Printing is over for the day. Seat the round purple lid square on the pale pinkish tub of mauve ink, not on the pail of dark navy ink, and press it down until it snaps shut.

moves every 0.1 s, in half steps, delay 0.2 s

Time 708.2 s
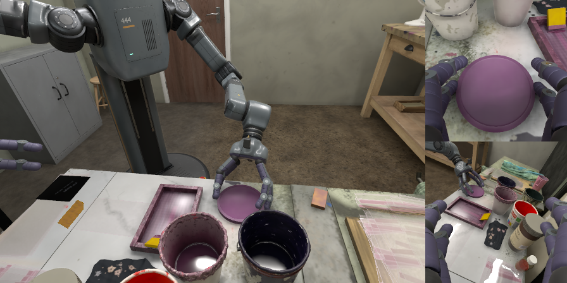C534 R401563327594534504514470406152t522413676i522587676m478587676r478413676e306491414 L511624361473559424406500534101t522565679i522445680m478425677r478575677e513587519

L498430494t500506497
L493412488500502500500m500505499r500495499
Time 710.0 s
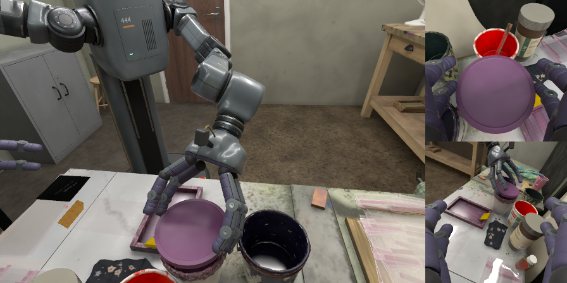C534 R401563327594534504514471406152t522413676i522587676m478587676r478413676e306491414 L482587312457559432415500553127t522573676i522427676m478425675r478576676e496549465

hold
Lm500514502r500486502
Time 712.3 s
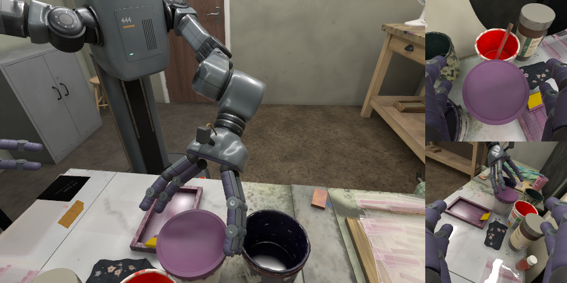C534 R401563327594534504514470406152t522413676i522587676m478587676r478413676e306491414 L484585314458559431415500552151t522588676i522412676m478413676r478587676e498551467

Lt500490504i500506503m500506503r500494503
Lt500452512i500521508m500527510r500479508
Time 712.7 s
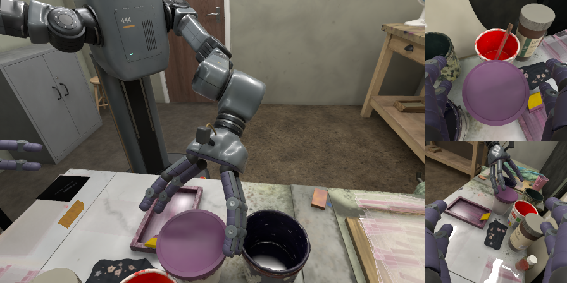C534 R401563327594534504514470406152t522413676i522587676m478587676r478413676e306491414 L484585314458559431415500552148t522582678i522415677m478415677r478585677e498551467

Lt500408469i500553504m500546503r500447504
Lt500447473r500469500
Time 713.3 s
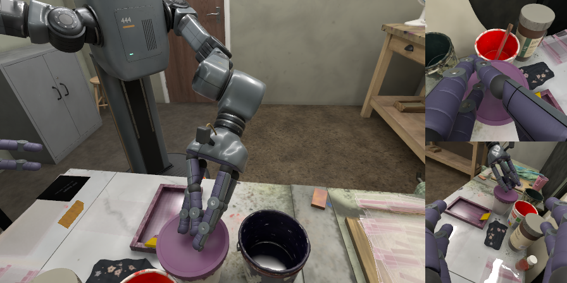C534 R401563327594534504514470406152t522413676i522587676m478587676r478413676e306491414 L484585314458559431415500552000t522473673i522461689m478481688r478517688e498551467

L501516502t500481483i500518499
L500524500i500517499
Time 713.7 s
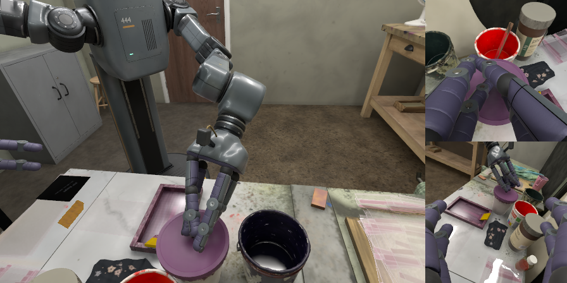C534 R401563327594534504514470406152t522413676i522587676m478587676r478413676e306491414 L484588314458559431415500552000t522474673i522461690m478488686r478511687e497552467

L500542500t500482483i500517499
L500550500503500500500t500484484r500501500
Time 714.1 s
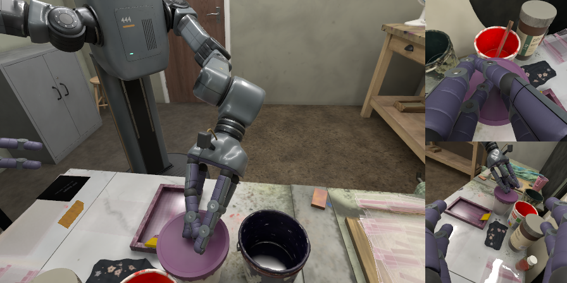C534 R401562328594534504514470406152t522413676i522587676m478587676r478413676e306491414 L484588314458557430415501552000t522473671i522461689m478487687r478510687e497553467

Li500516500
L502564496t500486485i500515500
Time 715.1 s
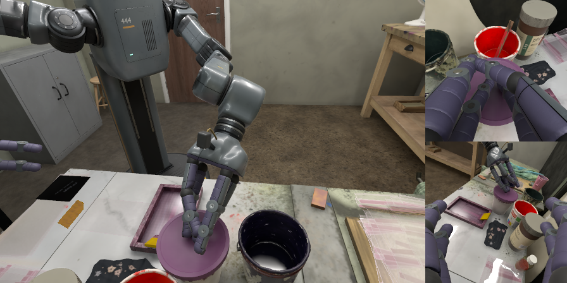C534 R401563326594534504514471405152t522413676i522587676m478587676r478413676e306491414 L484585314458558431415500552000t522474669i522460690m478489686r478511686e499552468

L525434544t500485487i500511500
R502502499 L532450551t500484487i500511499m500500501
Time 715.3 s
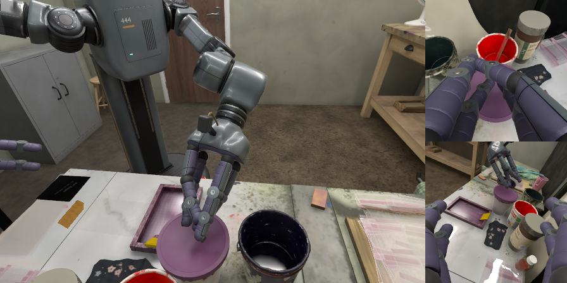C534 R401562327594534504514470406152t522413676i522587676m478587676r478413676e306491414 L486577317458557430415500552000t522474669i522460690m478489686r478513687e503552471

L531466549497502502500t500485488
L527480544t500484487i500512499
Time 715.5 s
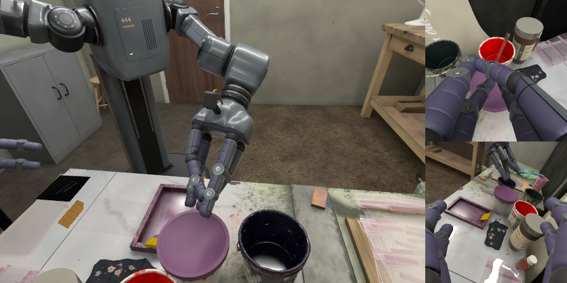C534 R401563327594534504514471406152t522413676i522587676m478587676r478413676e306491414 L489571323458557430414500552000t522474669i522459690m478489686r478512687e509554475

L517490530t500484487i500511499
Lt500483487i500511498
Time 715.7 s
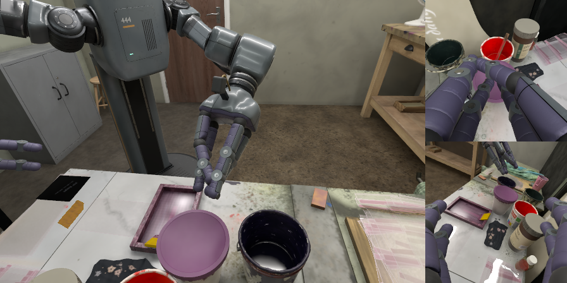C534 R401563327594534504514471406152t522413676i522587676m478587676r478413676e306491414 L492568328457556429415501552000t522476670i522460689m478489687r478511687e512557480

Lt500484488i500513498
Lt500485488i500510498
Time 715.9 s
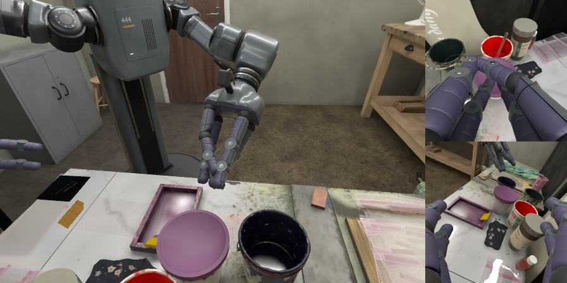C534 R401563327594534504514470406152t522413676i522587676m478587676r478413676e306491414 L493568329457556429415500552000t522474670i522460690m478489687r478511687e513557481

Lt500487488i500515498
Lt500498497i500509500m500493501r500507501
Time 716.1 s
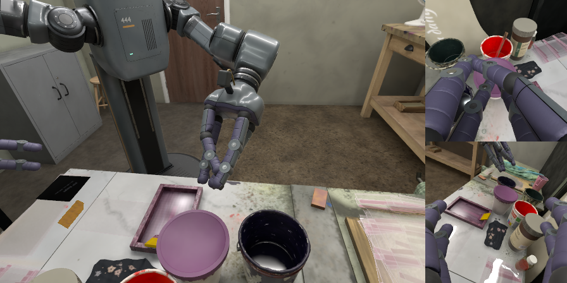C534 R401563327594534504514471406152t522413676i522587676m478587676r478413676e306491414 L493568329457556429415500552000t522470667i522460688m478489687r478511687e513557481

Lt500532515i500488500m500471501r500529501
Lt500573521i500463494m500448497r500553497
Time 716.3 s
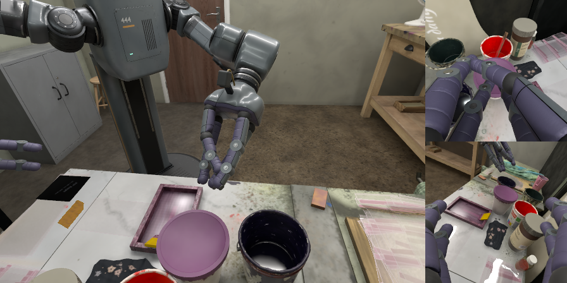C534 R401563327594534504514470406152t522413676i522587676m478587676r478413676e306491414 L493568329457556429415500552000t522470667i522460688m478488687r478512687e513557481

Lt500605512i500449489m500439492r500563491
Lt500586497i500458488m500447488r500549489
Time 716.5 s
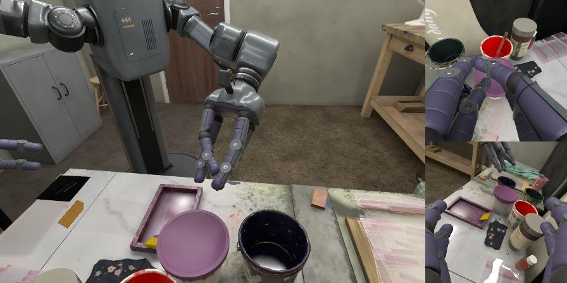C534 R401563327594534504514470406152t522413676i522587676m478587676r478413676e306491414 L493568329457556429415500552033t522501682i522449688m478466688r478535688e513557481

Lt500547490i500478492m500467490r500532490
Lt500520491i500494496r500515494
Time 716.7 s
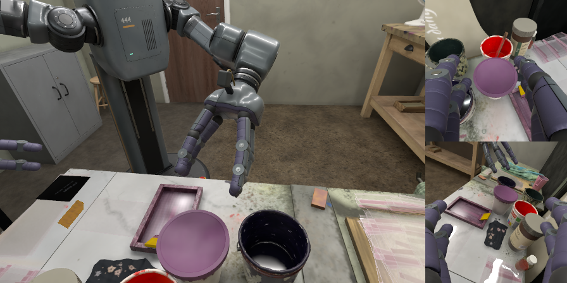C534 R401563327594534504514471406152t522413676i522587676m478587676r478413676e306491414 L493568329457556429415500552136t522570685i522415680m478429682r478573682e513557481

Li500498498
Lt500504497i500498498
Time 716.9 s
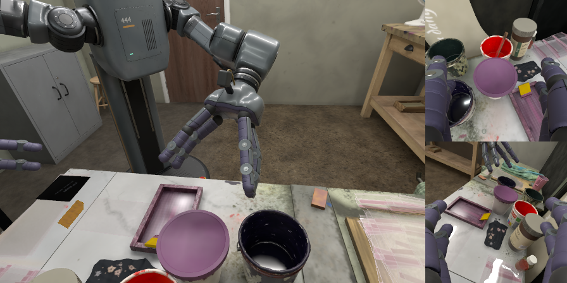C534 R401563327594534504514470406152t522413676i522587676m478587676r478413676e306491414 L493568329457556429415500552151t522585679i522411678m478415677r478585677e513557481

Li500498497
Lt500499500
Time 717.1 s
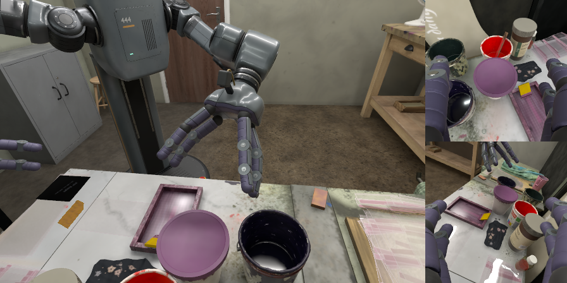C534 R401563327594534504514471406152t522413676i522587676m478587676r478413676e306491414 L493568329457556429415500552151t522590676i522414679m478413676r478587676e513557481

Li500498497
hold
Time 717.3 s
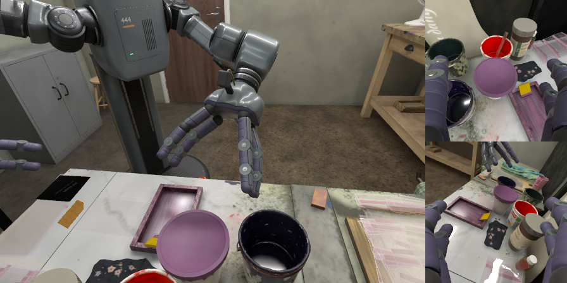C534 R401563327594534504514470406152t522413676i522587676m478587676r478413676e306491414 L493568329457556429415500552151t522589676i522413678m478413676r478587676e513557481

hold
hold
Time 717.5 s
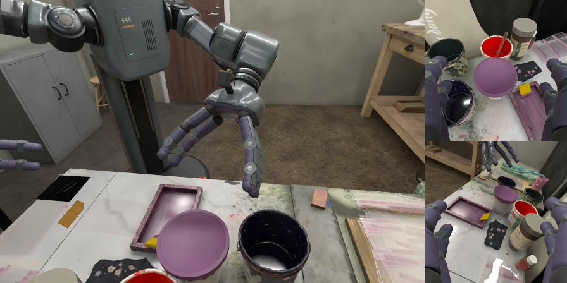C534 R401563327594534504514471406152t522413676i522587676m478587676r478413676e306491414 L493568329457556429415500552151t522589676i522412676m478413676r478587676e513557481

Lt500499500i500501500
hold
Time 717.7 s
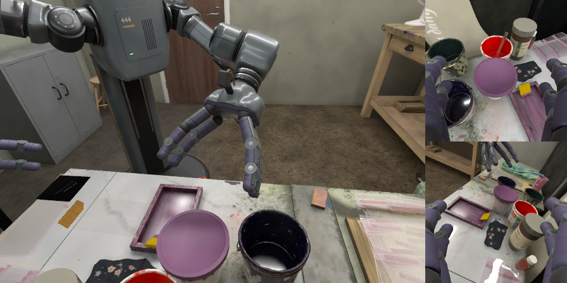C534 R401563327594534504514471406152t522413676i522587676m478587676r478413676e306491414 L493568329457556429415500552151t522589676i522412676m478413676r478587676e513557481

hold
hold
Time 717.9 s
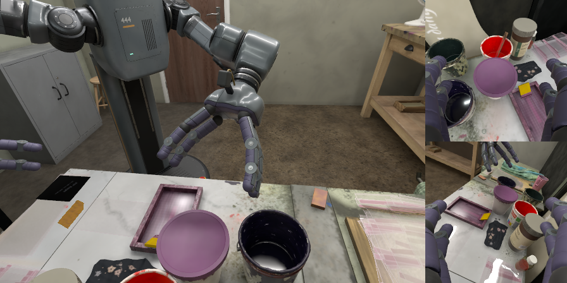C534 R401563327594534504514470406152t522413676i522587676m478587676r478413676e306491414 L493568329457556429415500552151t522588676i522413676m478413676r478587676e513557481

hold
hold
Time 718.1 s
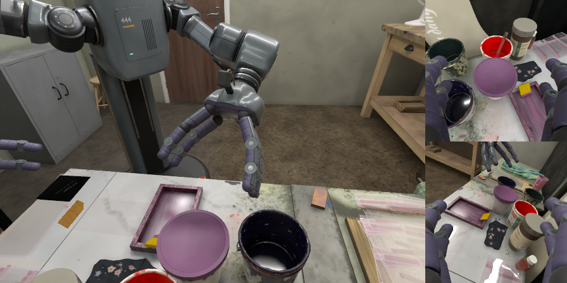C534 R401563327594534504514471406152t522413676i522587676m478587676r478413676e306491414 L493568329457556429415500552151t522588676i522413676m478413676r478587676e513557481

hold
hold
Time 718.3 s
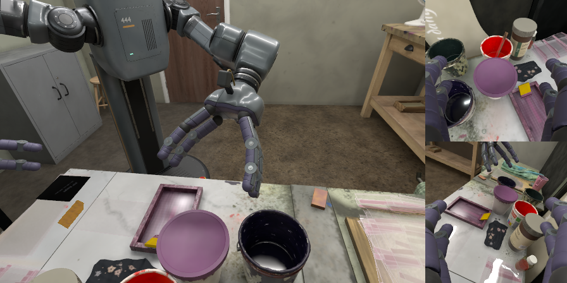C534 R401563327594534504514471406152t522413676i522587676m478587676r478413676e306491414 L493568329457556429415500552151t522588676i522413676m478413676r478587676e513557481

done
